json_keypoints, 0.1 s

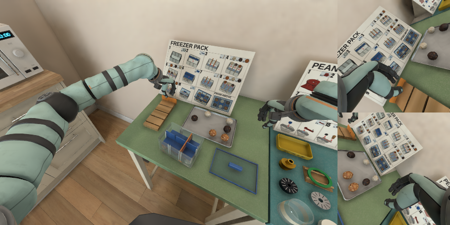R 482 -238 153, 0 0 -100, 100 0 0, 18, tips 13 24 105, 20 54 105, 6 55 106. L 635 118 107, 0 -4 -100, -78 63 -2, 18, tips 13 -25 104, 20 -55 106, 5 -55 105. Base. Camera 149 16 500, 67 15 -72, 19 -98 -3
{"right": {"points": [482.0, -238.4, 272.5, 463.4, -238.2, 152.5, 501.1, -238.0, 152.6], "thumb": [13.2, 24.3, 104.7], "index": [19.7, 54.3, 104.9], "middle": [5.9, 54.8, 105.5]}, "left": {"points": [635.2, 123.0, 226.7, 620.5, 130.2, 106.3, 649.8, 106.7, 107.2], "thumb": [12.9, -24.5, 104.0], "index": [20.5, -54.7, 105.8], "middle": [5.0, -54.6, 105.4]}, "base": [0.0, 0.0, 0.000]}

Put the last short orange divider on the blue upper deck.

{"right": {"points": [482.1, -238.6, 272.4, 463.4, -238.2, 152.4, 501.2, -238.1, 152.5], "thumb": [13.2, 24.4, 104.7]}, "left": {"points": [661.3, 134.6, 216.3, 644.9, 141.4, 96.1, 677.6, 122.8, 96.5], "thumb": [12.8, -23.6, 103.5], "middle": [4.9, -54.9, 105.5]}}
